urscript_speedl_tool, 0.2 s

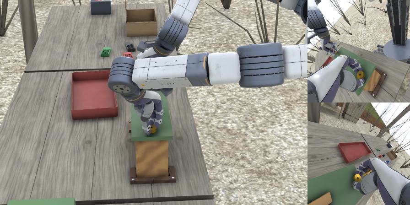R -30 686 1494, -1 100 1, -63 -1 78, 19, tips 16 29 124, 23 63 125, 5 63 124, -10 40 60, -21 40 54. L -18 685 1202, 1 100 1, -41 1 -91, 19, tips 15 -31 123, 24 -66 125, 7 -64 124, -10 -40 60, -21 -39 54. Base. Camera 850, -1 45 89, 100 1 0

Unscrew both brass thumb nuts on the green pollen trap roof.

speedl(in_tool([0.004, -0.001, 0.000, 0.01, 0.00, -2.08]), a=5) # right
rq_move(244) # right
set_thumb([0.000, 0.000, 0.000]) # right
set_index([0.000, 0.000, 0.000]) # right
set_middle([0.000, 0.000, 0.000]) # right
set_ring([0.000, 0.000, -0.008]) # right
set_little([0.000, 0.001, -0.005]) # right
speedl(in_tool([-0.004, 0.001, -0.006, -0.02, -0.01, -2.08]), a=5) # left
rq_move(246) # left
set_thumb([0.000, 0.000, 0.000]) # left
set_index([0.000, 0.000, 0.000]) # left
set_middle([0.000, 0.000, 0.000]) # left
set_ring([0.000, -0.002, -0.007]) # left
set_little([-0.002, -0.005, -0.006]) # left
set_base([0.000, 0.000, 0.00])
